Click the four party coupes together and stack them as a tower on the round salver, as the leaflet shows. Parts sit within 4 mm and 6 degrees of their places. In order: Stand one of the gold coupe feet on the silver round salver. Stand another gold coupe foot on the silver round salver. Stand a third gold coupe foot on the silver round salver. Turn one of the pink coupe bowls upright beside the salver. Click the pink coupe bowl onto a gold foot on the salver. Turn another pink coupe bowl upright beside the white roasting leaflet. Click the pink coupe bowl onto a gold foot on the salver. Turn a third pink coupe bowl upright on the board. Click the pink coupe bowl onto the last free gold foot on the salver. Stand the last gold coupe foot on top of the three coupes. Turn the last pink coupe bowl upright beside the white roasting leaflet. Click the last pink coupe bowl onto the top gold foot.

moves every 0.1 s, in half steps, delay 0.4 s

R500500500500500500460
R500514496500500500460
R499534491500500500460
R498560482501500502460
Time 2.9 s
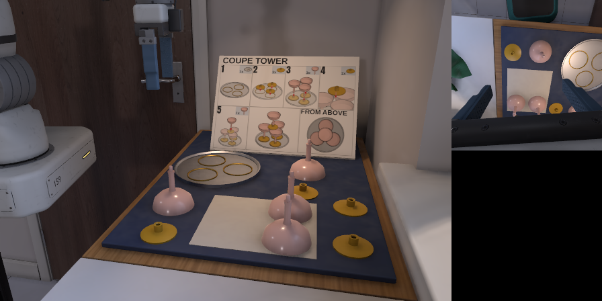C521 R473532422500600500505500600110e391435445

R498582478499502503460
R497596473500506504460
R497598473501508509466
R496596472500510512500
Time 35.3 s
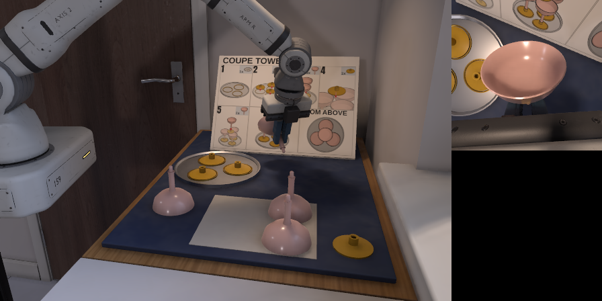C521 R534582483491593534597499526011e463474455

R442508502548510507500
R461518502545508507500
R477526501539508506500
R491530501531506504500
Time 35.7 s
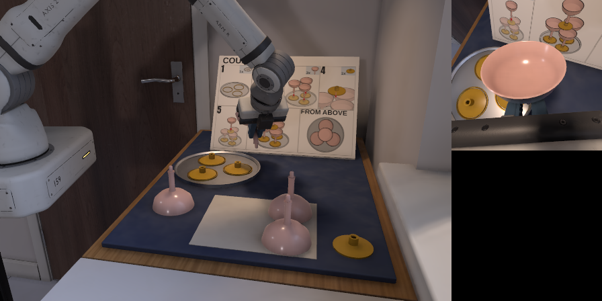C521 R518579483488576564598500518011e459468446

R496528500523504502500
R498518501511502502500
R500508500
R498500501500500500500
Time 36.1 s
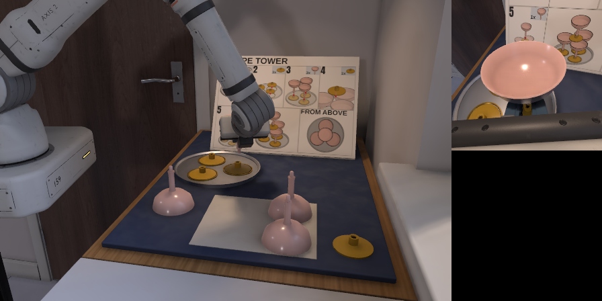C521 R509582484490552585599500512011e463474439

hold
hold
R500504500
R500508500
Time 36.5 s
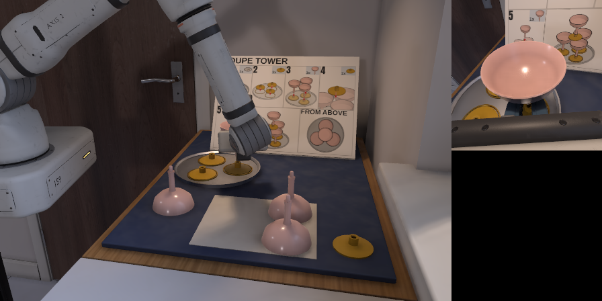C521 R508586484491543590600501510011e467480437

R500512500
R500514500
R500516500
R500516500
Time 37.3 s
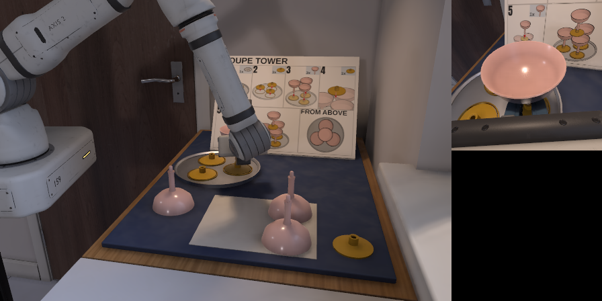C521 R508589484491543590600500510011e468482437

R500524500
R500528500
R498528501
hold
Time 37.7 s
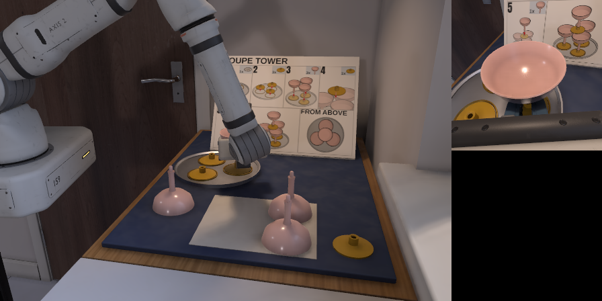C521 R508591484491543590600500510011e469484436

hold
R500518500
R500512500
R498504501
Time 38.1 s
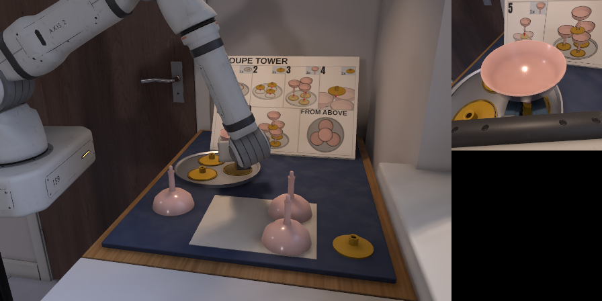C521 R508591484491541591599499510011e470485436

R498498501
R500492500
R500490500
hold
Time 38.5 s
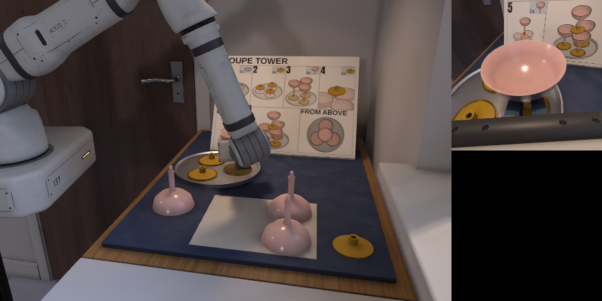C521 R508591484491542590600499510011e470485436

hold
hold
R499502498503500501500
R499504498506500501500
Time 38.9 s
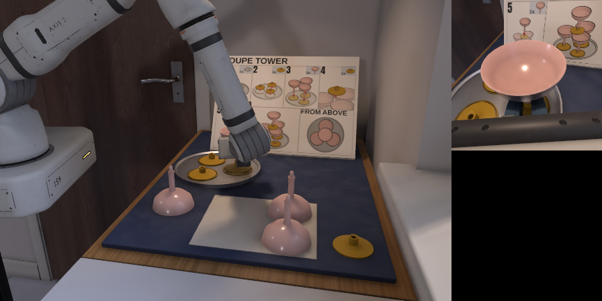C521 R508590484491544590600500510011e469483437

R500506500
R498504501502500499519
hold
hold
hold
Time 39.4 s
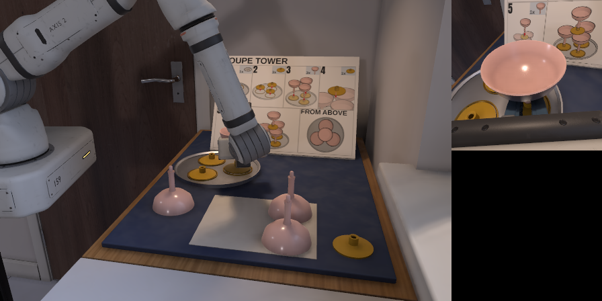C521 R508591484491542590600500510011e469484436

hold
R500500500
hold
hold
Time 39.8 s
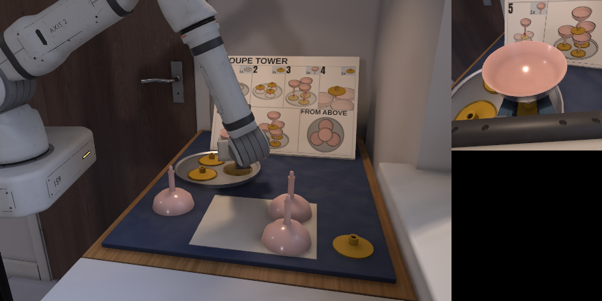C521 R508591484491541591600499510028e470484436

hold
R504500476494500499510
R508500450487500499500
R514496422473502498500
R518496410460502497500
R522494419452502495500
R524494437450500496500
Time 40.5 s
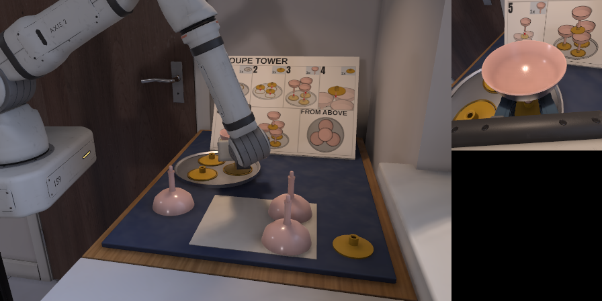C521 R508591482491542590599499510030e469484435

R526492455447500496500
R526490467447502496500
R523490473447502496500
R521490474446502497500
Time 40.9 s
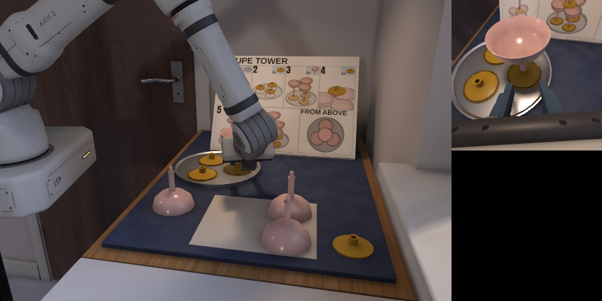C521 R512591466493563577600500509040e464477431

R521492474446502497500
R520492475447502496500
R520492475447500496500
R520490475447500496500
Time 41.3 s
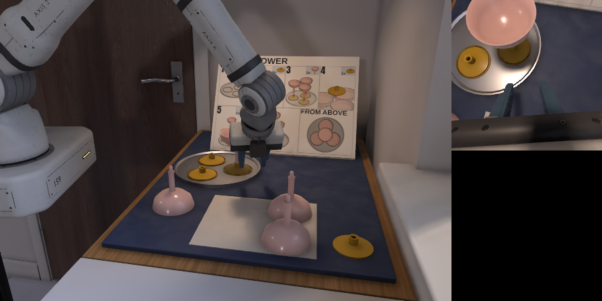C521 R517589458496587550600500508040e458468437

R523490476446502497500
R521490474446502497500
R521490474446502497500
R520488473446502497500
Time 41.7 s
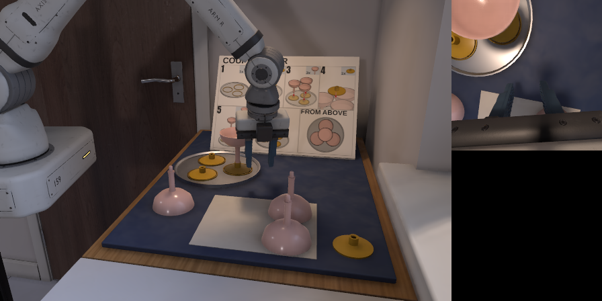C521 R521587453499599515600500507040e455464446

R522488471446502497500
R522488471447502496500
R523488469447502496500
R523490466448500498500
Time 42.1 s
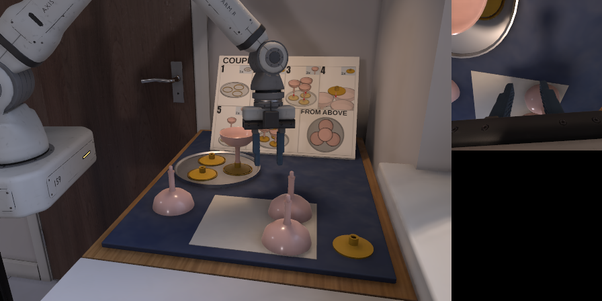C521 R526585448501598478600500506040e456466454

R520494465450500499500
R518500465456502498500
R511506469465502497500
R506510472475500497500
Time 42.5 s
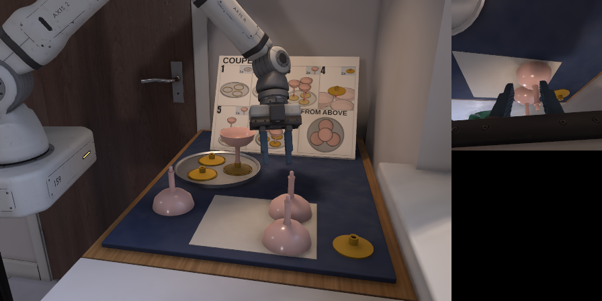C521 R530582442503583445600500505040e460472462

R501508483486500500500
hold
hold
hold
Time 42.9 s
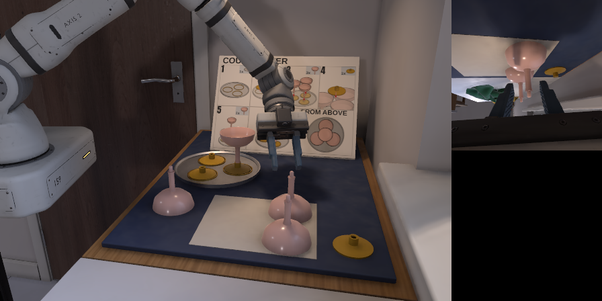C521 R534582435503562422600500504040e466481466

hold
R501506490
R502514477
R502524466
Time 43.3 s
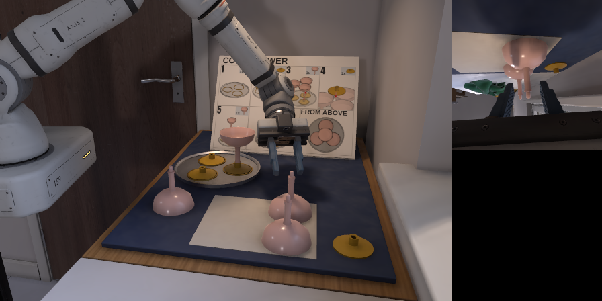C521 R534583433503557418600500504040e468484467

R501526464500500500488
R500524467
R501516476
R500508488
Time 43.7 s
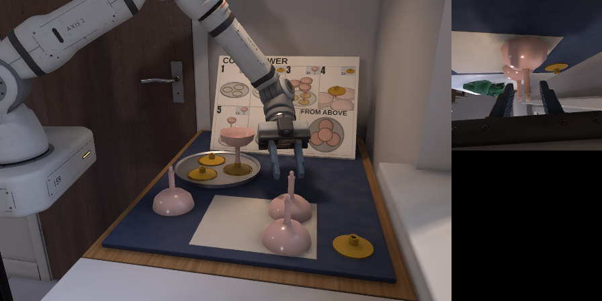C521 R535585430503557418600500504040e468485465

R500502496
hold
R500498500500500500481
hold
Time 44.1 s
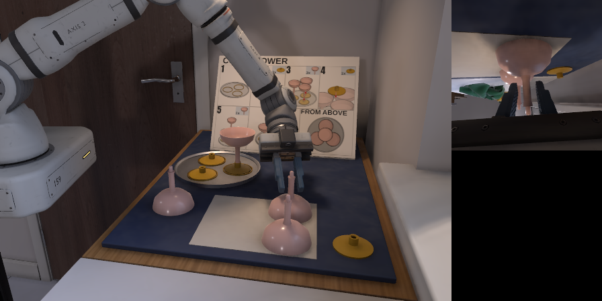C521 R535590424503557418600500504028e470487462

hold
hold
hold
hold
hold
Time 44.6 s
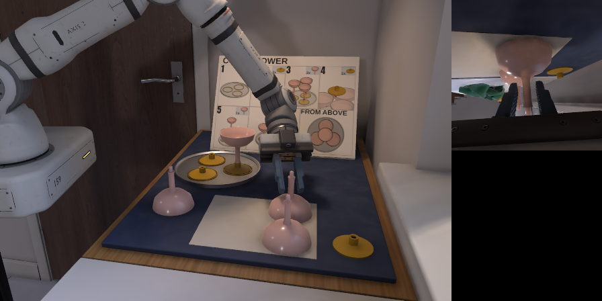C521 R535590424503557418600500504024e471487462

R500500500500500500497
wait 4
R499484503512498500500
R500468507524498501500
R500458514539498501500
R501464523548498505500
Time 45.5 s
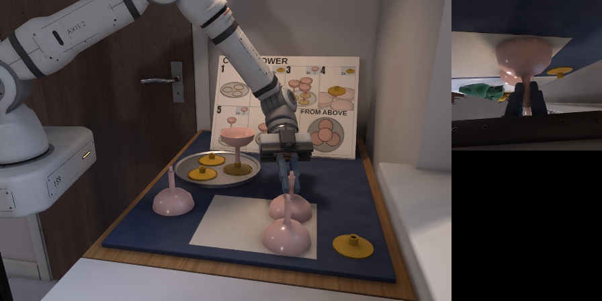C521 R535590424503557418600500504011e471487462

R503474531553496504500
R506482534554496503500
R504490536554496503500
R505492537555496505500
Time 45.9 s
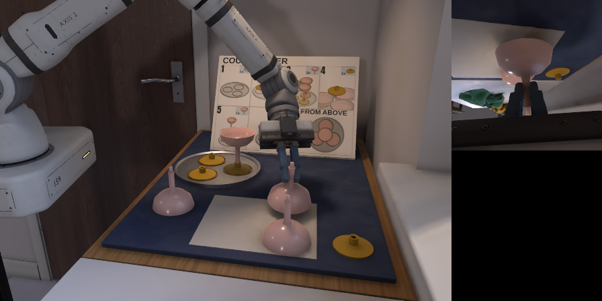C521 R535584427504572431600500505011e466479459

R504496536555496505500
R505498537555498505500
R505500537554498506500
R505502537554496506500
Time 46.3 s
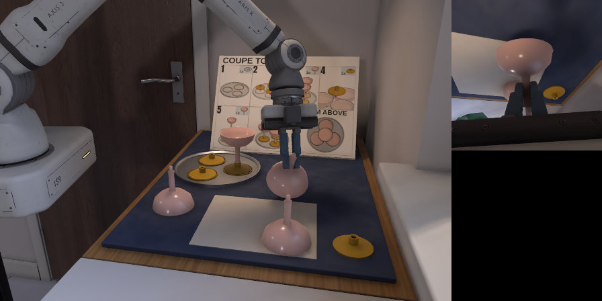C521 R536581433503593462600500508011e460470452

R502506537554496506500
R502510537555496507500
R503514538555496507500
R505518537555496507500
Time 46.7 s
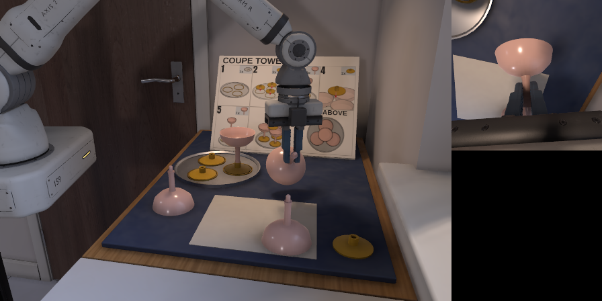C521 R537580441500600499599500510011e459469445

R504524536555496507500
R502530537555496507500
R503538534555498507500
R503542534553498509500
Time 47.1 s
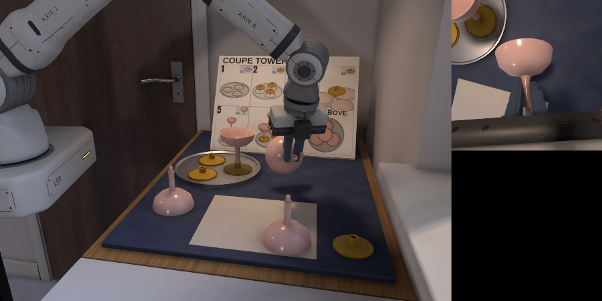C521 R538582448495593536599500513011e463474438

R501546528550496508500
R501544523545496507500
R500540514535498506500
R500530507525500505500
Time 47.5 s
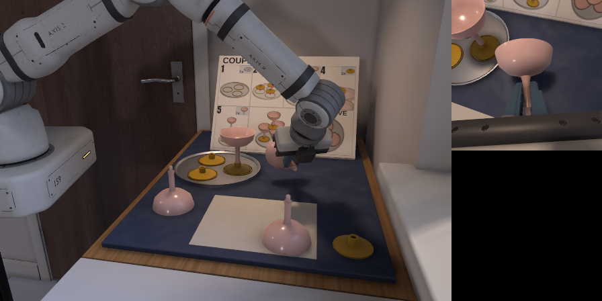C521 R538589456489573567599500516011e470487431

R499516503514500503500
hold
hold
hold
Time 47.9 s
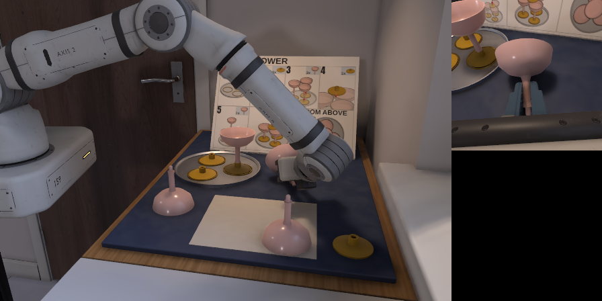C521 R539597460484551585598500518011e477506426

R500504500
R500504500500500500513
hold
hold
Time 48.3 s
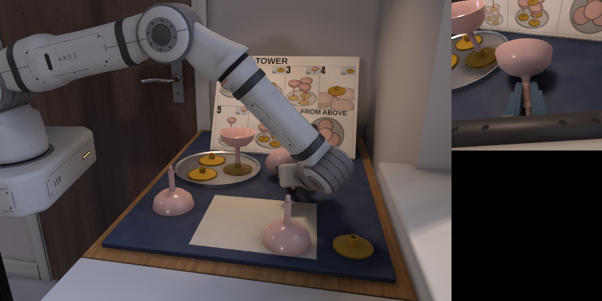C521 R539599460484547587598500518011e478511425

hold
hold
hold
R500500500497500499500
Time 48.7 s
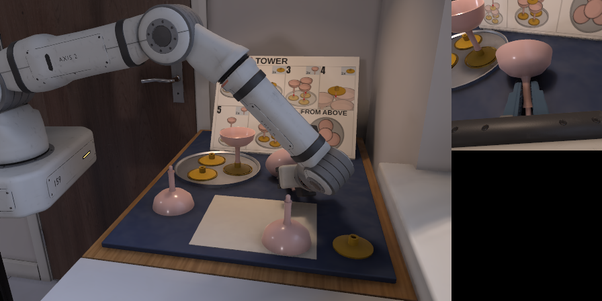C521 R539599460484547587598500518018e479511425

R500500500489500498500
R500500500476500496500
R500500500462500493500
R499502498451500491500
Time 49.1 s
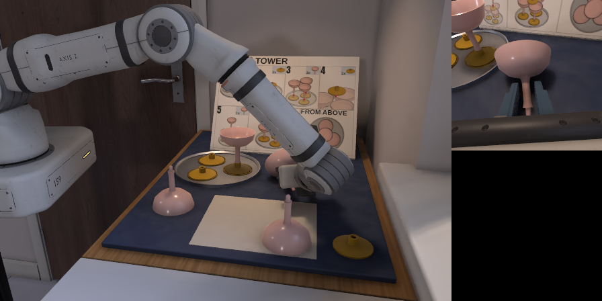C521 R539599460484547587598500518024e479511425

R500502496447500489500
R500500496446500490500
R500502496446500490500
R501502497444500491500
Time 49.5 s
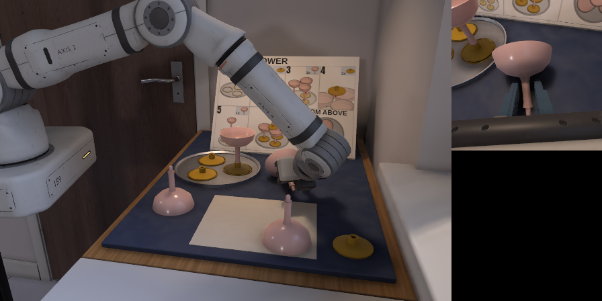C521 R539600460486563576598500518024e477504428

R501504497444500491500
R502502496447500491500
R501502497451498491500
R500502496459498491500
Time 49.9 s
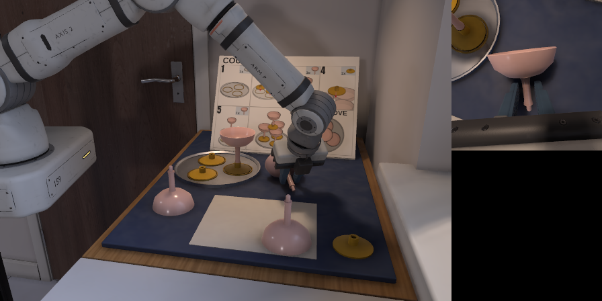C521 R539600459492588547598500518024e473490437

R501502497470500493500
R501502497479502497484
hold
R499500498496500500500
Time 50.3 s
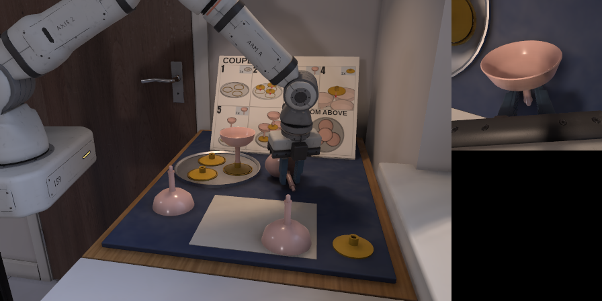C521 R539601458498599514598500518024e469483448

hold
hold
R498500501500500500496
R498500501500500500504
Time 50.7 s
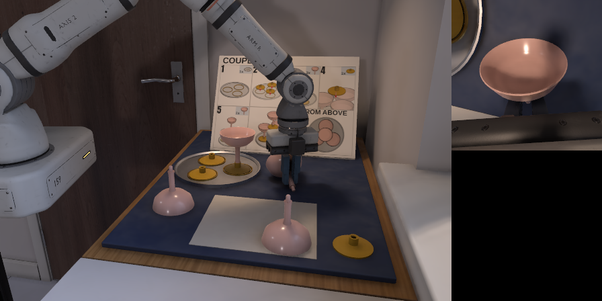C521 R539601458500600501598500518011e468482453

hold
R500500500
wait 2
R500476500507498500500
R497448502516498502500
R489416505524498504500
R477402508530498507500
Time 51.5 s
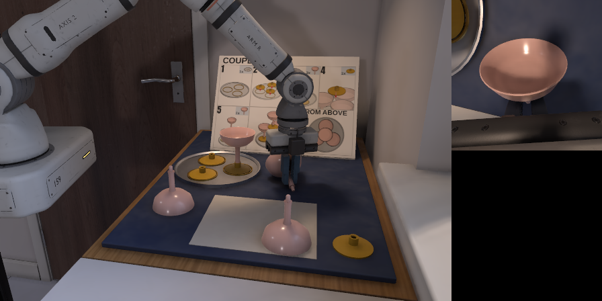C521 R539601458500600501598500518011e468482453

R460398516538498507500
R440408522541496509500
R417428527541496509500
R404448531540496510500
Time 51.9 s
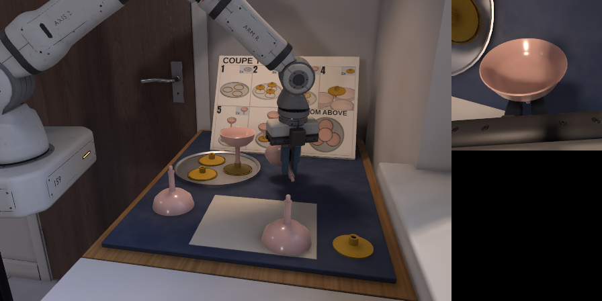C521 R538592458498600510598500519011e465477450

R394470535540496510500
R390484536537496509500
R390500536537498509500
R391510534538496511500
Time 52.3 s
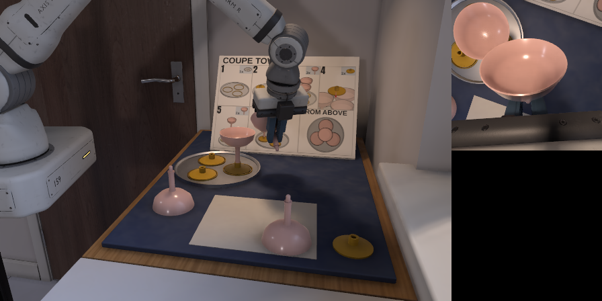C521 R527574462493593536598499521011e455465444

R399528532544496512500
R411546529546496513500
R435560521544496512500
R460566512540496510500
